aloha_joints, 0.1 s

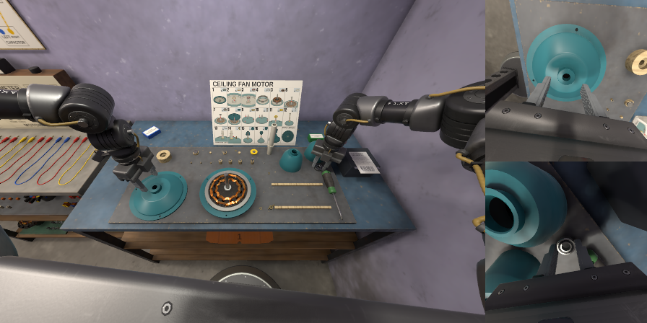R joints 99 26 -125 79 -60 13 -12, 601 -284 30, 0 0 -100, -41 -91 0, 33. L joints 116 55 -125 128 -71 4 64, 408 367 109, 0 0 -100, 100 -7 0, 58. Torso joints 696. Base. Head 6 50. Camera 127 8 588, 64 6 -77, 10 -100 0
[2.021, 0.964, -2.178, 2.230, -1.240, 0.063, 1.124, 0.53, 1.724, 0.456, -2.185, 1.374, -1.052, 0.235, -0.208, 0.30, 0.696, 0.000, 0.000, 0.000, 0.099, 0.872]

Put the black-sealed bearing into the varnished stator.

[2.022, 0.966, -2.178, 2.232, -1.240, 0.062, 1.125, 0.53, 1.761, 0.464, -2.172, 1.401, -1.081, 0.248, -0.198, 0.18, 0.696, 0.000, 0.000, 0.000, 0.098, 0.872]
